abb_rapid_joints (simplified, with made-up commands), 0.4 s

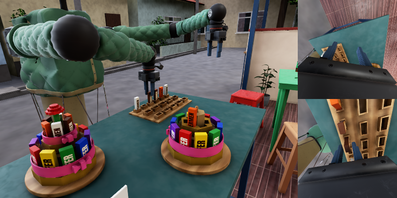R joints 92 13 -101 121 -95 80 21, 498 154 82, 0 0 -100, 100 -5 0, 29. L joints 97 64 -87 104 -85 98 -82, 748 424 267, 0 0 -100, 85 -53 0, 62. Torso joints 625. Base. Camera 1057 -616 391, -56 76 -34, 81 58 -4
T_ROB_R: MoveAbsJ [92.1,12.8,-101.4,120.9,-94.6,79.8,21.1], v10, fine, tool0;
T_ROB_R: g_MoveTo 28.5;
T_ROB_L: MoveAbsJ [96.5,64.1,-86.5,104.3,-85.4,97.9,-81.7], v10, fine, tool0;
T_ROB_L: g_MoveTo 62.2;
Set_torso [625.4];
Set_base [0.0,0.0,0.0];

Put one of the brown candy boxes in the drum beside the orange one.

T_ROB_R: MoveAbsJ [92.3,12.8,-101.2,120.9,-94.3,79.9,21.1], v10, fine, tool0;
T_ROB_R: g_MoveTo 9.2;
